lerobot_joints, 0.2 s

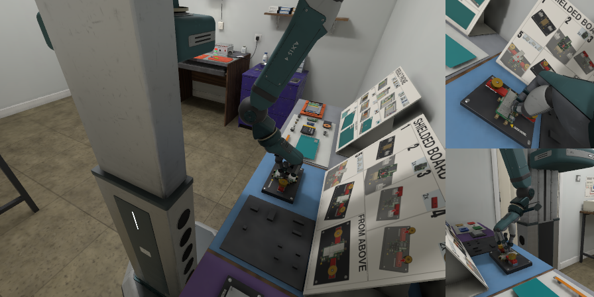R joints 81 78 125 -61 12, 137 -351 41, 13 -2 -99, -2 -100 1, 0, tips 15 40 124, 17 51 126, 7 44 66. Torso joints 908. Base. Camera -397 -388 483, 73 35 -58, 46 -89 4
{"j1.pos": 81.2, "j2.pos": 77.8, "j3.pos": 125.0, "j4.pos": -61.3, "j5.pos": 12.2, "grip.pos": 0, "thumb_x.pos": 15.0, "thumb_y.pos": 40.4, "thumb_z.pos": 124.3, "index_x.pos": 17.0, "index_y.pos": 51.1, "index_z.pos": 125.5, "middle_x.pos": 6.7, "middle_y.pos": 44.0, "middle_z.pos": 65.8, "t1.pos": 908.5, "forward.pos": 0.0, "left.pos": 0.0, "turn_left.pos": 0.0}

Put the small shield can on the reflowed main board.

{"j1.pos": 81.2, "j2.pos": 77.9, "j3.pos": 124.9, "j4.pos": -61.3, "j5.pos": 12.2, "grip.pos": 0, "thumb_x.pos": 15.8, "thumb_y.pos": 44.5, "thumb_z.pos": 123.0, "index_x.pos": 17.5, "index_y.pos": 47.9, "index_z.pos": 124.5, "middle_x.pos": 6.7, "middle_y.pos": 44.0, "middle_z.pos": 66.9, "t1.pos": 908.5, "forward.pos": 0.0, "left.pos": 0.0, "turn_left.pos": 0.0}
